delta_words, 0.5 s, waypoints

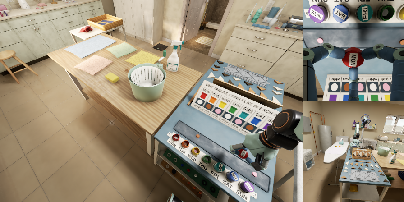R 389 531 142, 0 100 -1, -35 1 94, 33, tips 0 -25 132, 21 12 131, -21 13 131. Base. Camera 665, 0 77 64, 100 0 0

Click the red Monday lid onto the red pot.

R left 154 down 30 away 88 tipleft 1 close 15t500516490i478488484m522488484 B500500500
